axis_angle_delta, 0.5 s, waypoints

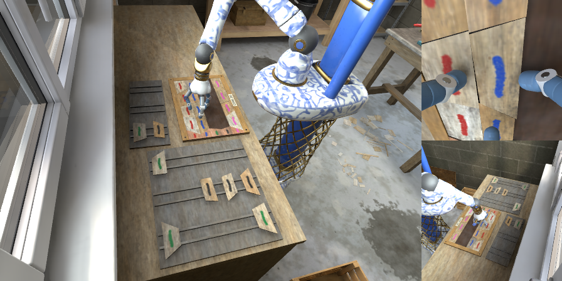R 477 7 21, 9 19 -98, -85 52 2, 67, tips 0 -36 147, 31 20 146, -45 26 147. Base. Camera 703 814 781, -23 -61 -76, -96 25 10

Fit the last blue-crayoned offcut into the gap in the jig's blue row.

position: 0.0 0.0 0.0; rotation: 0.48 -0.87 -0.06 0.5; gripper: 7.1; thumb: 0.0 0.0 0.0; index: 0.3 0.3 0.1; middle: 0.0 0.0 0.0
base: 0.0 0.0 0.0
